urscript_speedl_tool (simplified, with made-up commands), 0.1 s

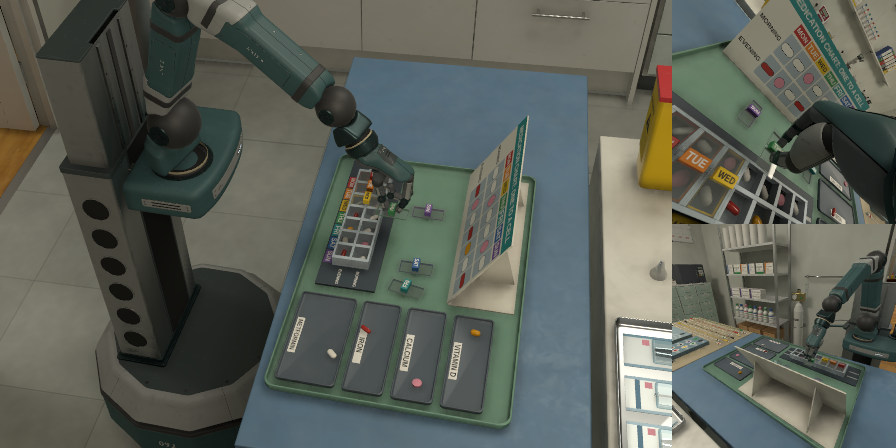R 69 1206 1268, -4 99 -13, 95 0 -31, 2, tips 15 35 124, 16 60 125, 7 44 69. Base. Camera 1275, -2 70 71, 100 3 0

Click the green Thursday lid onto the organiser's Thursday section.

speedl(in_tool([0.003, -0.126, -0.028, -0.09, -0.18, -0.16]), a=5)
rq_move(255)
set_thumb([0.000, 0.000, 0.000])
set_index([0.000, 0.000, 0.000])
set_middle([0.000, 0.000, 0.000])
set_base([0.000, 0.000, 0.00])
